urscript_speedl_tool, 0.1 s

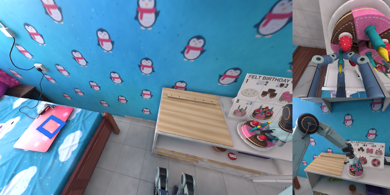R 673 529 163, 45 89 -5, 50 -20 85, 9, tips 0 -13 146, 10 6 146, -11 6 146. Base. Camera 615, 0 77 64, 100 0 0

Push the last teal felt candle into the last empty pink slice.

speedl(in_tool([0.000, 0.000, 0.000, 0.00, 0.00, 0.00]), a=5)
rq_move(227)
set_thumb([0.000, -0.025, 0.001])
set_index([0.019, 0.008, 0.002])
set_middle([-0.019, 0.012, 0.001])
set_base([0.000, 0.000, 0.00])
